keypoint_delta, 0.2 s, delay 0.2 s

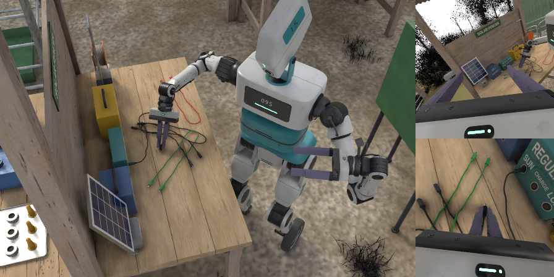R -219 1566 1334, -13 81 -57, -98 0 22, 12. L 293 1168 927, -97 11 20, 22 32 92, 128. Base. Camera 1592, 0 75 66, 100 0 0

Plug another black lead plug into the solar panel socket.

R491461446472498503495498503 L500500500 B500500500
